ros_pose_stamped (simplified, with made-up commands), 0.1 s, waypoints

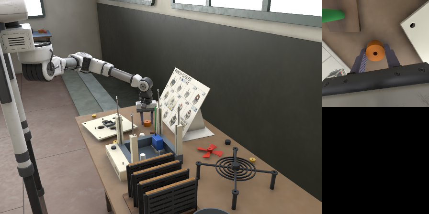R 741 70 21, 0 0 -100, -96 29 0, 41. Base. Camera 231 -1260 725, 38 84 -40, 91 -42 -2
pose: {position: {x: 0.7407, y: 0.0704, z: 0.0213}, orientation: {x: -0.597, y: 0.802, z: 0.000, w: 0.000}}
gripper: {position: 0.0413}
base: {forward: 0.0000, left: 0.0000, turn_left: 0.000}

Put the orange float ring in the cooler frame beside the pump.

pose: {position: {x: 0.7406, y: 0.0704, z: 0.0220}, orientation: {x: -0.602, y: 0.798, z: 0.000, w: 0.002}}
gripper: {position: 0.0271}
base: {forward: -0.0002, left: -0.0003, turn_left: 0.000}
